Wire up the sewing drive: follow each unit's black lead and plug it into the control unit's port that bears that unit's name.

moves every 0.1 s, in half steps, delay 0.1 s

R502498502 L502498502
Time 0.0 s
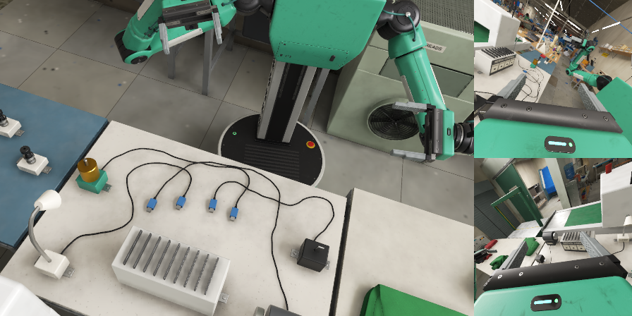C554 R490632421519519404404524486110e437699502 L610656392402507516512465593110e692716444

R504502503504502501500
R506510503510504504500
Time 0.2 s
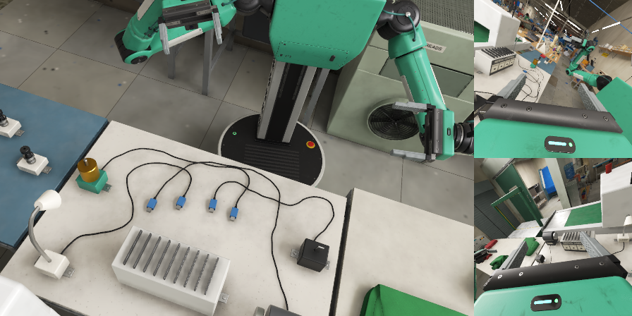C554 R490632421518519404404524486110e437699502 L610655392402507516512465593110e692716444

R512520502517508505500
R516536501527512507500
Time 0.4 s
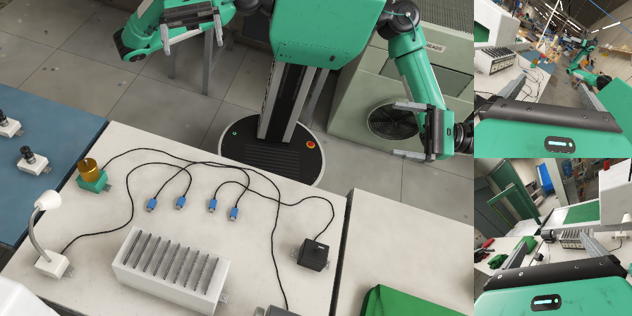C554 R490634421516524404403523489110e436697502 L610655392402507516512465593110e692716444

R522550502531514509500
R528562503533514510500
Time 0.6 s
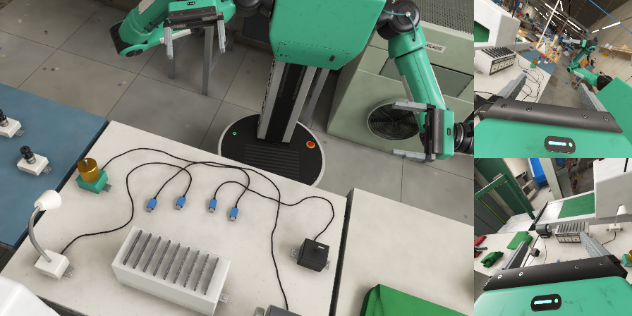C554 R492638421511534407402521497110e434692501 L610655392402507516512465593110e692716444

R534568502533514510500
R538570501533514510500
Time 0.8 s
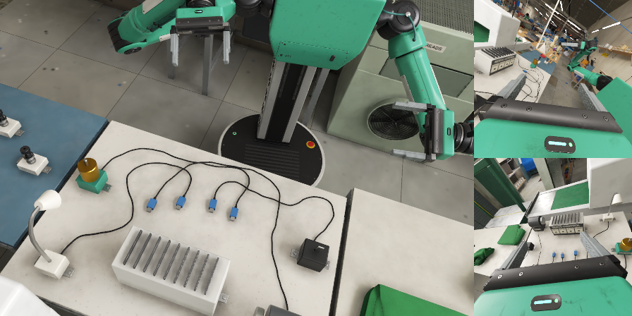C554 R495646421505545411402518504110e434688499 L610655392402507516512465593110e692716444

R538572501531514507500e517474448
R536570502531514507500e509462461
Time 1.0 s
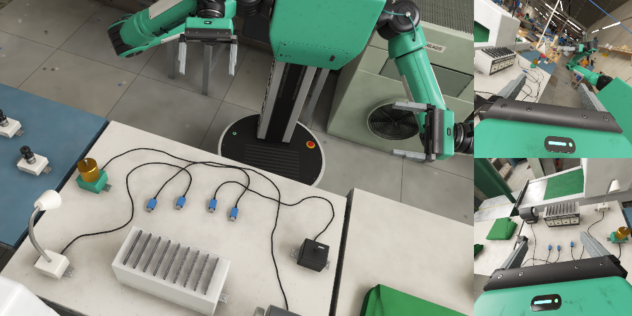C554 R499653420498556417402514511110e436686492 L610656392402507516512465593110e692716444

R532562505533514508500e512462455
R525552506533514508500e519466448
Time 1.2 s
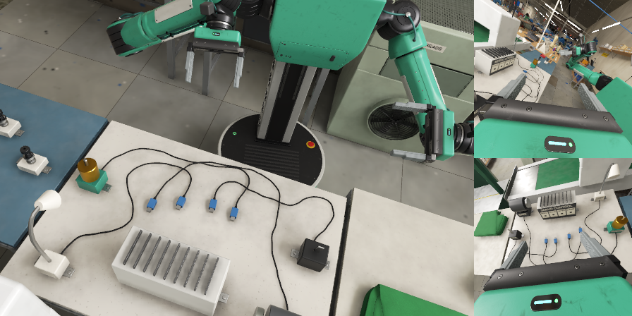C554 R502661420492564424402510518110e436682489 L610655392402507516512465593110e692716444

R519538505529512507500e520474453
R511524506521508506500e516480468
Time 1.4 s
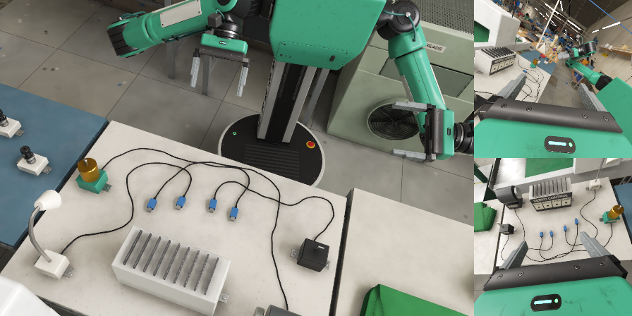C554 R505666420487573433403504524110e438678483 L610656392402507516512465593110e692716444

R505512505513506504500e507488481
hold
